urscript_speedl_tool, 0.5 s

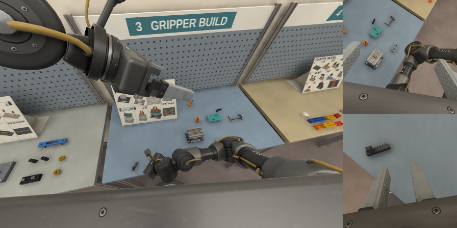R -132 669 159, -54 78 31, 50 -1 87, 31. L 0 162 212, 72 59 36, 52 -12 -85, 110. Base. Camera 1612, 0 80 59, 100 0 0

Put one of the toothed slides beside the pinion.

speedl(in_tool([0.031, -0.091, 0.040, 0.10, 0.01, -0.12]), a=5) # right
rq_move(184) # right
speedl(in_tool([0.000, 0.000, 0.000, 0.00, 0.00, 0.00]), a=5) # left
rq_move(0) # left
set_base([0.000, 0.000, 0.000])
